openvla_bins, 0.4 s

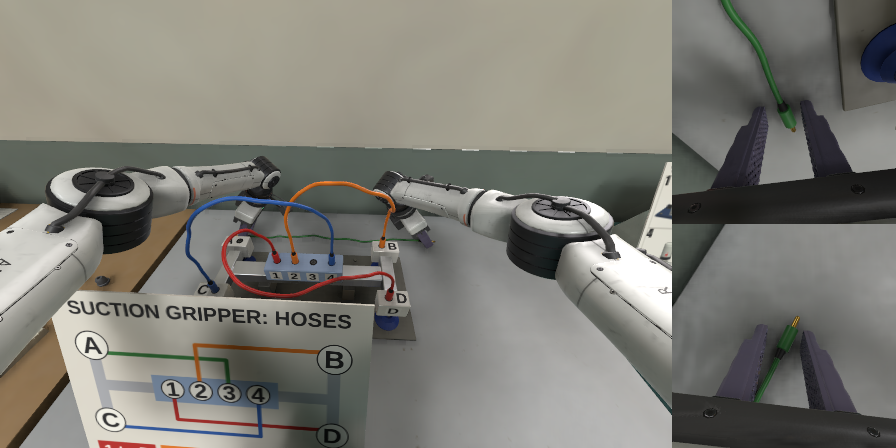R 273 45 692, 57 50 65, 23 66 -71, 36. L -286 31 707, -44 59 67, -19 67 -72, 36. Base. Head 2 43. Camera 521, 0 -73 -68

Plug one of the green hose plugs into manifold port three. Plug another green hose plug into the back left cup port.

127 129 129 128 128 128 44 128 128 128 128 128 128 0 128 128 128 128 128
